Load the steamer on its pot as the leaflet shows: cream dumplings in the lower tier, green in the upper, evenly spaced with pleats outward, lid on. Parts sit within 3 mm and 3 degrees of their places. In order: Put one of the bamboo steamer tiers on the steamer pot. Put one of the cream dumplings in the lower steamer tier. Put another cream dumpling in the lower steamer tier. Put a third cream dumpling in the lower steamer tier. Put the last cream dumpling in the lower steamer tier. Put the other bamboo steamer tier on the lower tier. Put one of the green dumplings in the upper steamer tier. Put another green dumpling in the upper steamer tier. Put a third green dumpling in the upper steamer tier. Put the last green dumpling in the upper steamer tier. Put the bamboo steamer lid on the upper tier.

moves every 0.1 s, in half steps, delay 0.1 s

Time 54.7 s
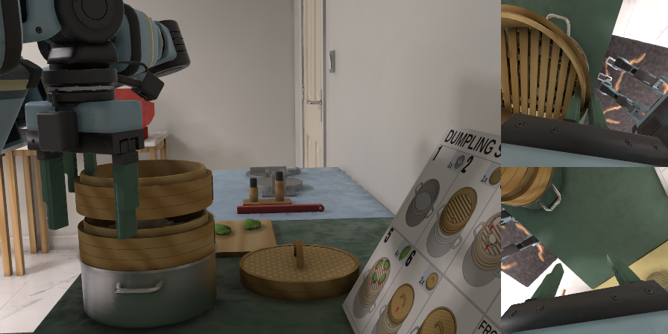C509 R457541383500600500589500455081e397492335 L436543449500600500400500495014e455489524

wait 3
L502508499
L502516499
L500518497499498498500
L500514497
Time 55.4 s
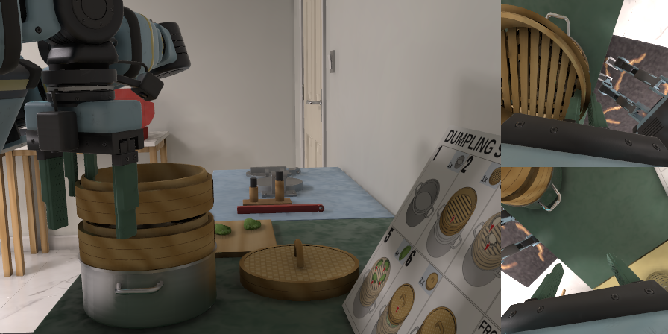C509 R457541383500600500589500455081e397492335 L436545449500600500400500495014e456490524

L500514500
L500514500
L500510500
L500506500500500500520
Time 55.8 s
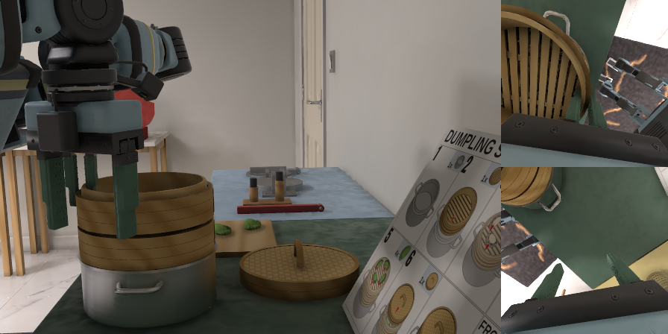C509 R457541383500600500589500455081e397492335 L436548449500600500400500494014e456492523

hold
hold
hold
hold
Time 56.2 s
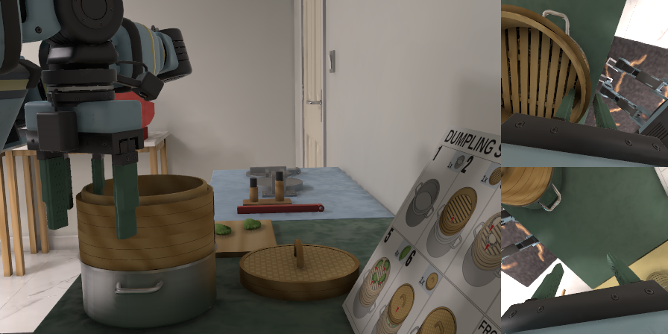C509 R457541383500600500589500455081e397492335 L436549449500600500400500494034e456492523

hold
L500490500
L500478500
L498462501
L499448506
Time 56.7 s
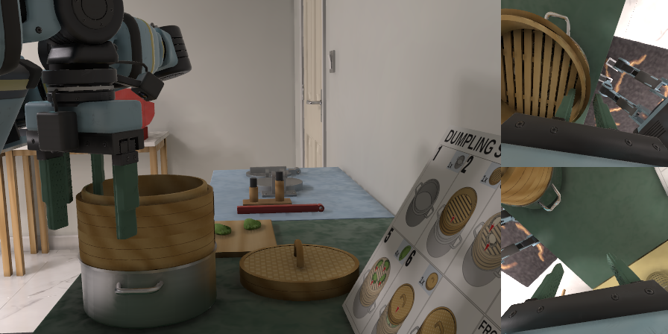C509 R457541383500600500589500455081e397492335 L436546449500600500400500494034e456491524

L506442529500498500500e490468529
L511446558500496500504e488470558
L514468581500494500500
L516492595501494502505
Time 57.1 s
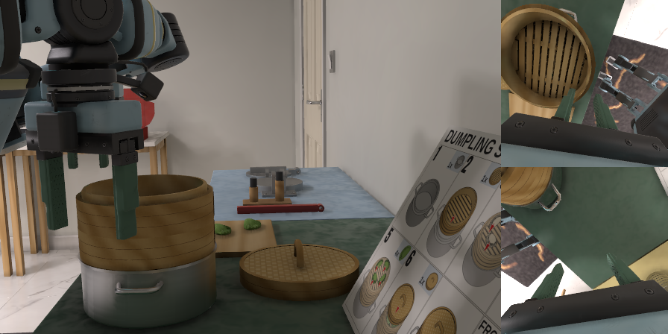C509 R457541382500600500589500455081e397492335 L437534458501600499400501492038e454485531

L517510600501494502500
L515526598503492500500
L515542591502492499500e476530594
L512554585500494500504e471536591
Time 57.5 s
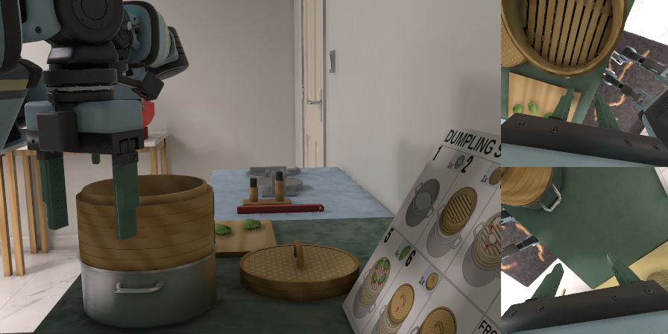C509 R457541383500600500589500455081e397492335 L441537479500600500401500486040e451489553

L513562580501494502500e470544584
L512570572501494502503e468546575
L511576568500494500500
L509578565502494499500
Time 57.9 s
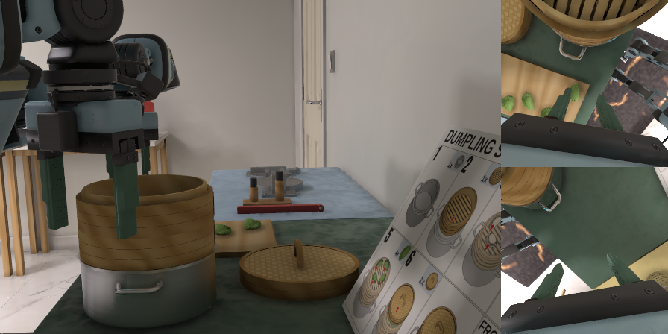C509 R457541383500600500589500455081e397492335 L444552496500600500402500482047e444498572

L508574555502494499500
L508568548500494500503
L506556539500494500500
L505544532
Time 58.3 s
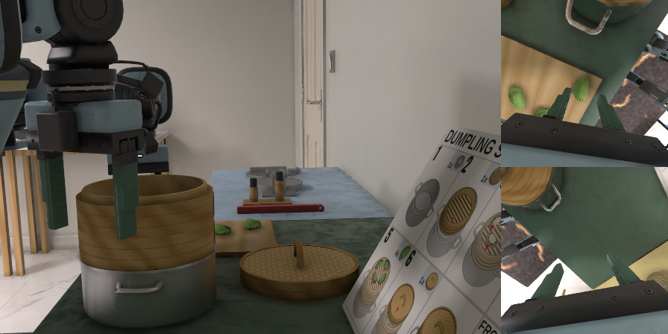C509 R457541383500600500589500455081e397492335 L445568509500600500403500477050e436509584

L504528520500498500500
L502516512
L501508504
hold
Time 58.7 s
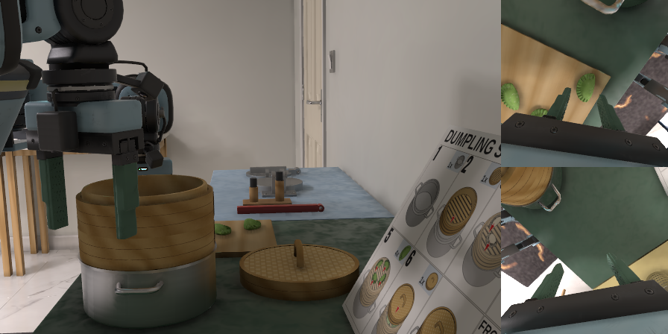C509 R457541383500600500589500455081e397492335 L446574513500600500403500476050e432512588

L500500500
hold
hold
L500500500
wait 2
L499514498500498500496
L497528500500496500500
L497536500e502510499
